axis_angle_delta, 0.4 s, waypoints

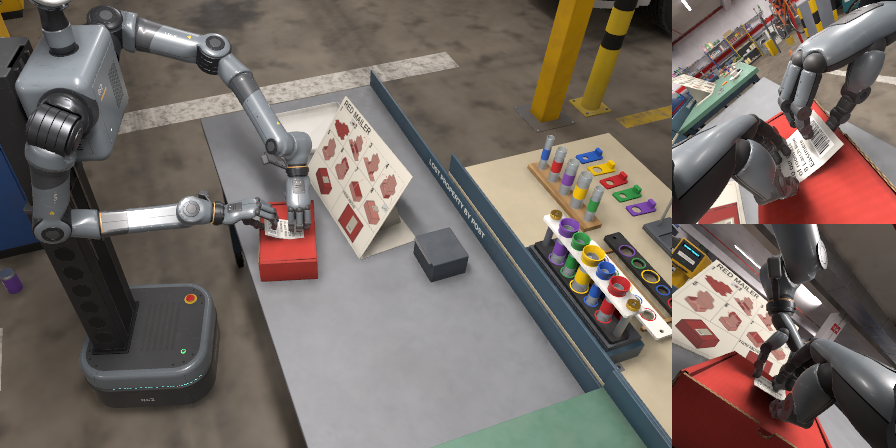R 504 -138 115, 60 9 -79, 79 3 61, 22, tips 17 25 124, 25 63 124, 6 64 125, -14 64 120. L 575 -120 93, -6 -2 -100, -12 99 -1, 29, tips 17 -23 124, 26 -70 124, 6 -68 124, -15 -70 121. Base. Camera 636 -1373 1353, 3 70 -71, 100 -5 0

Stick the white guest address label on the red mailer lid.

right position: -3.9 -0.8 1.1; rotation: -0.01 1.00 -0.07 7.7; gripper: 1.8; thumb: 0.0 0.5 -0.1; index: 0.0 -0.1 0.0; middle: 0.0 0.0 -0.1; ring: 0.0 0.0 0.0
left position: -0.1 0.0 -0.1; rotation: 0.73 0.69 -0.06 0.6; gripper: 3.6; thumb: 0.0 0.0 0.0; index: 0.0 0.0 0.1; middle: 0.0 -1.5 0.5; ring: 0.0 0.0 0.0
base: -0.1 0.0 0.0
